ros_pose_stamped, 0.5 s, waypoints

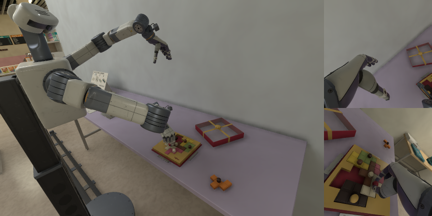R 464 -294 38, 0 0 -100, -6 -100 0, 5, tips 16 32 124, 16 59 125, 6 45 63, -10 43 56, -22 41 51. L 608 -122 483, 0 0 -100, -100 0 0, 96, tips 15 12 123, 21 -106 124, 4 -106 125, -13 -107 122, -28 -104 102. Base. Camera 16 -871 622, 53 73 -43, 77 -63 -11
right_pose: {position: {x: 0.4638, y: -0.2941, z: 0.0383}, orientation: {x: -1.000, y: 0.028, z: 0.001, w: 0.001}}
right_gripper: {position: 0.0052}
right_thumb: {thumb_x: 0.0158, thumb_y: 0.0320, thumb_z: 0.1238}
right_index: {index_x: 0.0162, index_y: 0.0593, index_z: 0.1251}
right_middle: {middle_x: 0.0065, middle_y: 0.0451, middle_z: 0.0629}
right_ring: {ring_x: -0.0102, ring_y: 0.0430, ring_z: 0.0560}
right_little: {little_x: -0.0218, little_y: 0.0414, little_z: 0.0512}
left_pose: {position: {x: 0.6080, y: -0.1215, z: 0.4832}, orientation: {x: 0.707, y: -0.707, z: 0.000, w: 0.000}}
left_gripper: {position: 0.0960}
left_thumb: {thumb_x: 0.0151, thumb_y: 0.0120, thumb_z: 0.1231}
left_index: {index_x: 0.0211, index_y: -0.1056, index_z: 0.1242}
left_middle: {middle_x: 0.0040, middle_y: -0.1062, middle_z: 0.1253}
left_ring: {ring_x: -0.0125, ring_y: -0.1069, ring_z: 0.1215}
left_little: {little_x: -0.0281, little_y: -0.1044, little_z: 0.1022}
base: {forward: 0.0000, left: 0.0000, turn_left: 0.000}

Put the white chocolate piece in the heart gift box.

right_pose: {position: {x: 0.4637, y: -0.2940, z: 0.0387}, orientation: {x: -1.000, y: 0.028, z: 0.001, w: 0.001}}
right_gripper: {position: 0.0090}
right_thumb: {thumb_x: 0.0158, thumb_y: 0.0294, thumb_z: 0.1238}
right_index: {index_x: 0.0163, index_y: 0.0619, index_z: 0.1251}
right_middle: {middle_x: 0.0064, middle_y: 0.0446, middle_z: 0.0631}
right_ring: {ring_x: -0.0104, ring_y: 0.0425, ring_z: 0.0562}
right_little: {little_x: -0.0213, little_y: 0.0410, little_z: 0.0517}
left_pose: {position: {x: 0.6079, y: -0.1215, z: 0.4833}, orientation: {x: 0.707, y: -0.707, z: 0.000, w: 0.000}}
left_thumb: {thumb_x: 0.0150, thumb_y: 0.0120, thumb_z: 0.1231}
base: {forward: -0.0001, left: 0.0001, turn_left: 0.000}
